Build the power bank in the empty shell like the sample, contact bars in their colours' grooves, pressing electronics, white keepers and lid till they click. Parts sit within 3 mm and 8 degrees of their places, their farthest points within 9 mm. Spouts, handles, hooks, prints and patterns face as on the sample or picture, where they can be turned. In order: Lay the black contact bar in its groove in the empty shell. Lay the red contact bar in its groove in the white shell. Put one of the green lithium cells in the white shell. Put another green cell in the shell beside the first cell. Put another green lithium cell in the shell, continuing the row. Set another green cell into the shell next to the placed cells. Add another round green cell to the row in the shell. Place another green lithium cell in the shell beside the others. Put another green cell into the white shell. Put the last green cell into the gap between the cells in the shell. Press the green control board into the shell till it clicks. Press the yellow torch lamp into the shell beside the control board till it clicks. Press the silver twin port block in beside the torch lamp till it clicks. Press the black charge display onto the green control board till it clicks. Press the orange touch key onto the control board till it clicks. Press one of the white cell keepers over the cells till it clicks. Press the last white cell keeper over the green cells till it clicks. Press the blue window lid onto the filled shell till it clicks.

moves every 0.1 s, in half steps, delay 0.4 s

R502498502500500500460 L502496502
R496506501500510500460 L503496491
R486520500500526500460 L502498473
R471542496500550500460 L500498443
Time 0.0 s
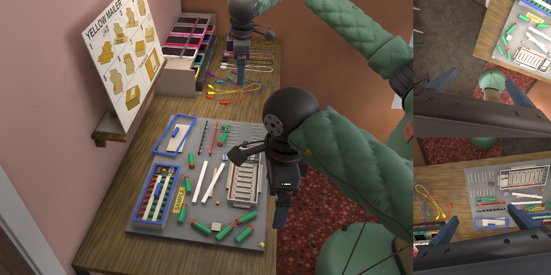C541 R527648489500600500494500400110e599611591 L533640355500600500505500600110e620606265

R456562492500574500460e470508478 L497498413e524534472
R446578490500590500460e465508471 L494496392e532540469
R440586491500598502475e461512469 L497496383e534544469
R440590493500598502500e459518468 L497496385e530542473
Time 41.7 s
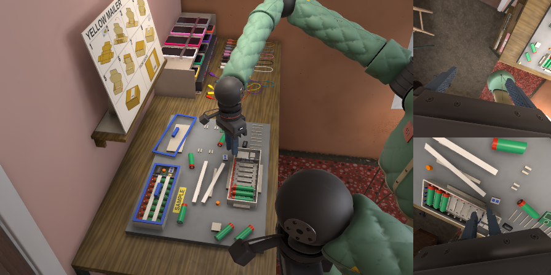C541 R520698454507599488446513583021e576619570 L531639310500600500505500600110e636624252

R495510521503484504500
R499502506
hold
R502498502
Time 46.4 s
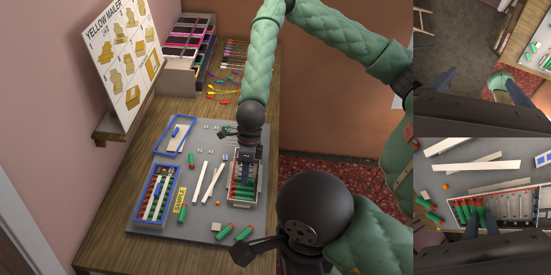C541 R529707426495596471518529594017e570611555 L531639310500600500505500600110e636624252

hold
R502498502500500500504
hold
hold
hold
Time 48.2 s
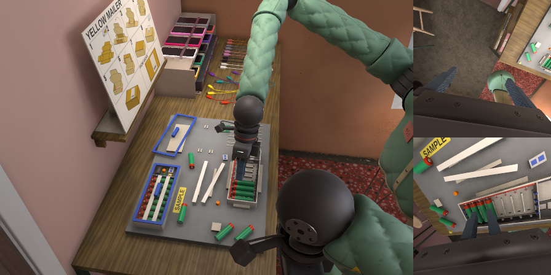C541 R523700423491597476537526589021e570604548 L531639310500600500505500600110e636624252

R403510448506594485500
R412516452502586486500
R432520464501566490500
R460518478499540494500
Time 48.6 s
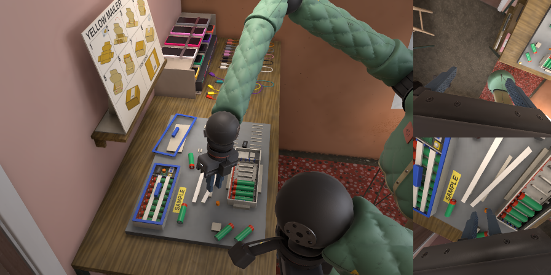C541 R501699411490599494587512547021e565597519 L531639310500600500505500600110e635624252

R483510492500520498500
hold
hold
hold
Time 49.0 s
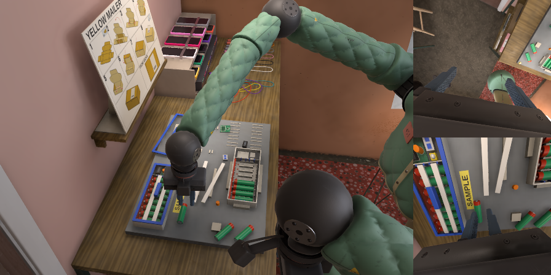C541 R483702401499600500599501490021e559605496 L530639310500600500506500600110e635624252

hold
hold
hold
R502510502
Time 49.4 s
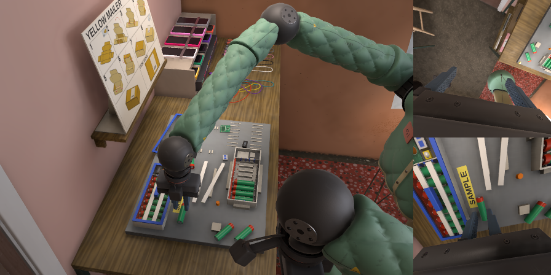C541 R481704400500600500598500481021e558607493 L531639310500600500505500600110e636624252

R503524504
R503530504
R502524502
R502516500
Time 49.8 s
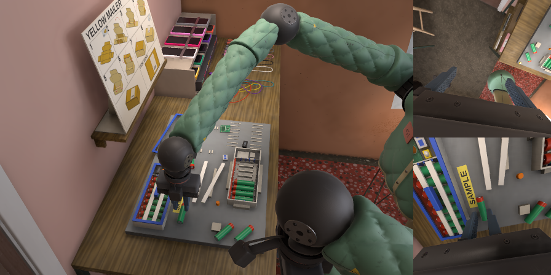C541 R480704400500600500598500481021e558607493 L531639310500600500505500600110e636624252

R502506502
hold
hold
R502496502
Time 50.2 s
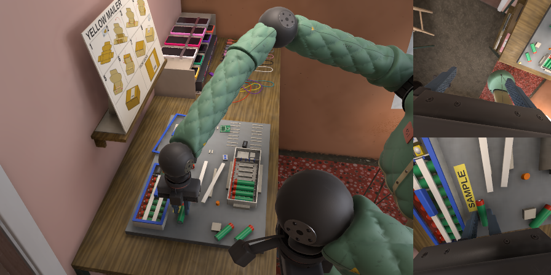C541 R480710400500600500598500481021e556610493 L531639310500600500505500600110e635624252

hold
R502496502498500500497
hold
R502496502500500500497
R502498502500500500497
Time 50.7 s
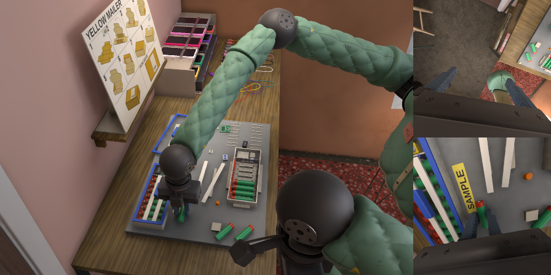C541 R480711400500600500598500481021e556610493 L531639310500600500505500600110e636624252

hold
R502498502500500500497
R502494502
R502478502
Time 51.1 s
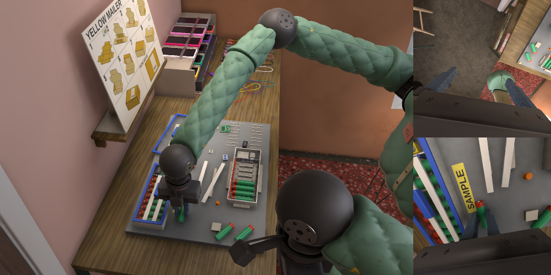C541 R480711400500600500598500481017e556611493 L531639310500600500505500600110e636624252

R502460502
R505442503500498502500
R511438506500492502500
R529452520501476504500
R550472535499456508500
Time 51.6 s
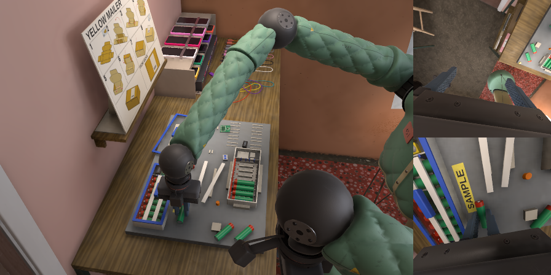C541 R480710400500600500598500481017e556610493 L531639310500600500505500600110e636624252

R574484552498434512500
R590488561498418514500
R596492562496414515500e522486608
R599498564492412515500e524500618
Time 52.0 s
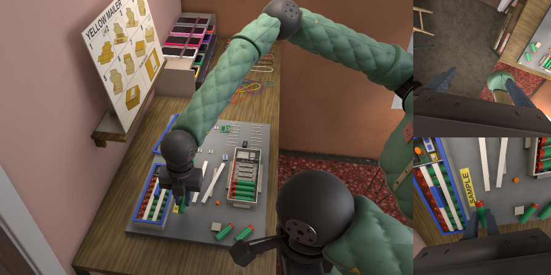C541 R483699401499600500599501489017e559603497 L531639310500600500505500600110e636624252

R599506564490410514500
R599512564487410510500
R592516559487418508500
R585520558487424506500
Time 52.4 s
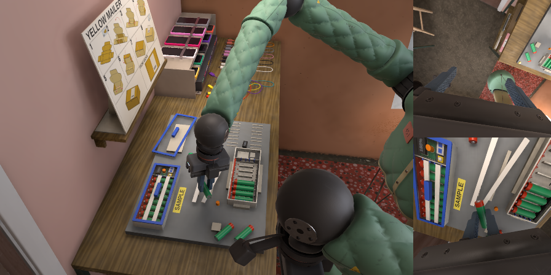C541 R500697413489599495590512542017e565596519 L531639310500600500505500600110e636624252

R562520539490444503500
R538520525494466501500
R518512510498484498500e494524511
hold
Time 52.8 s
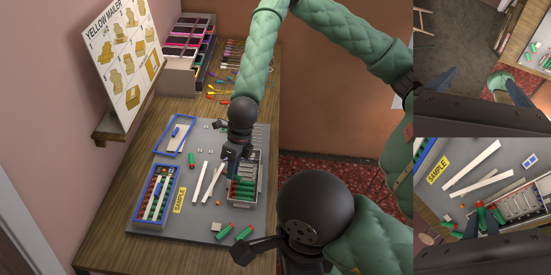C541 R521700426488597479545524586017e572602548 L531639310500600500505500600110e635624252

hold
hold
hold
R500506502
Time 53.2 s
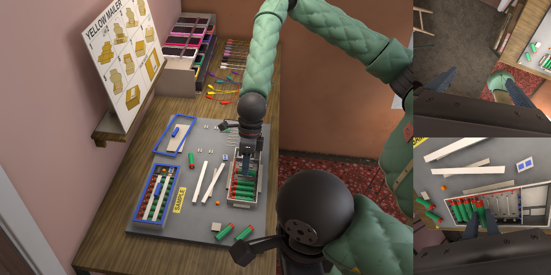C541 R530704432494596471518529594017e574610560 L531639310500600500505500600110e636624252

R500516502
R502520502
R502518502
R502512502
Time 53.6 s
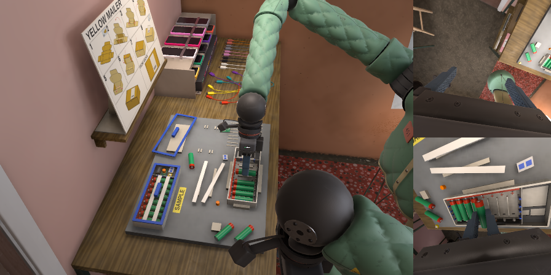C541 R530704432495596471518529594017e574610560 L531639310500600500506500600110e636624252

R502506502
hold
hold
R502498502500500500504
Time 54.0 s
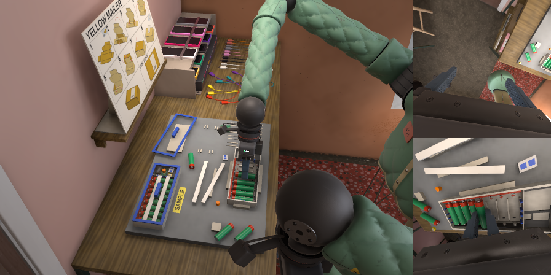C541 R530708432495596471518529594017e573612560 L531639310500600500505500600110e636624252

hold
hold
hold
hold
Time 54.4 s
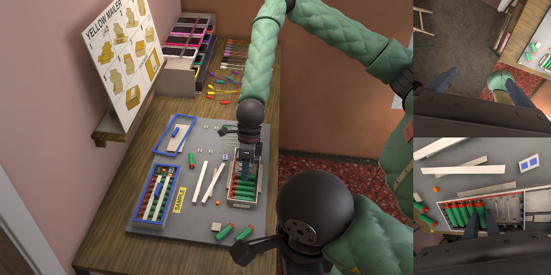C541 R530709432495596471518529594017e572612560 L531639310500600500505500600110e636624252

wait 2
R500478502
R500460502
R495454505500492500500
R485462510502478500500
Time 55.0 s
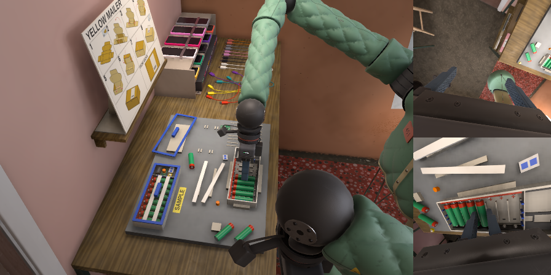C541 R530709432495596471518529594021e572612560 L531639310500600500505500600110e636624252

R465474521508454501500
R444484531510430502500e474542486
R432490534512416502500
R429492539515408504500
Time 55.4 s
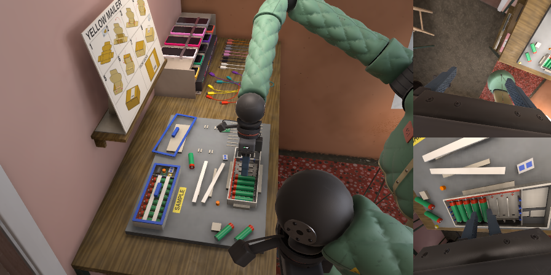C541 R529703432495596471516529594021e574611561 L531639310500600500505500600110e636624252

R431496537513408508500
R429498539512408510500e471532466
R427502541510406513500e473528466
R427506539508406515500e476530471
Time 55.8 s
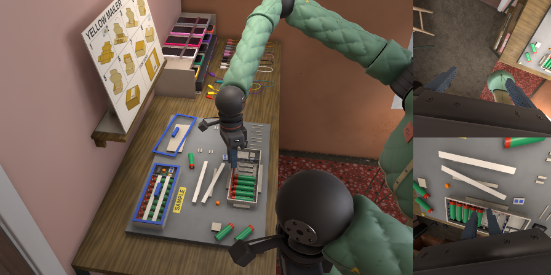C541 R518699438506598479472522593021e570617560 L531639310500600500505500600110e636624252

R429512539504410516500e479534479
R435512536502416514500e484530484
R452514529502436512500e486528488
R468514519501458508500
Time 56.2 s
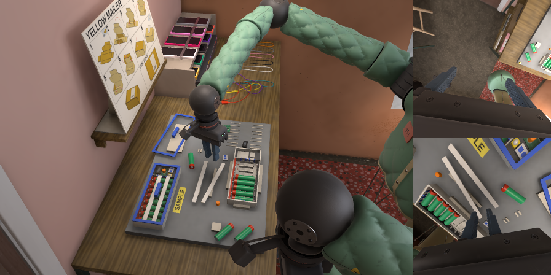C541 R502699446509599494418511556021e565623555 L531639310500600500505500600110e636624252

R487510508501480504500
hold
R502498502
hold
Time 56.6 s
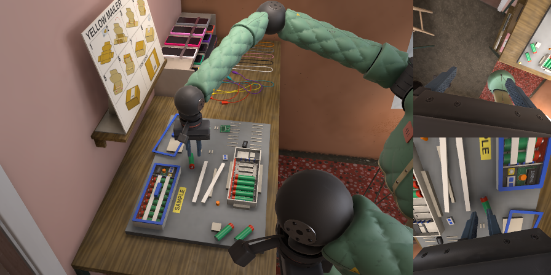C541 R488703453502600499400502500021e563628554 L531639310500600500505500600110e636624252

hold
R502510502
R502524502
R502530502
R502522502
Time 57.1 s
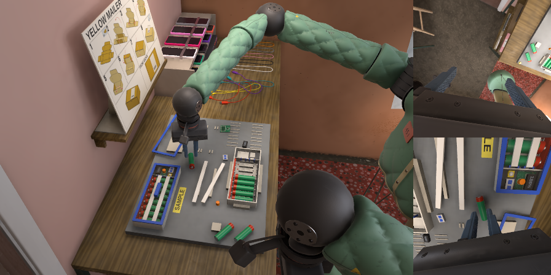C541 R486704454500600500400500491021e563630554 L531639310500600500505500600110e636624252

R502514502
R502506502
hold
hold
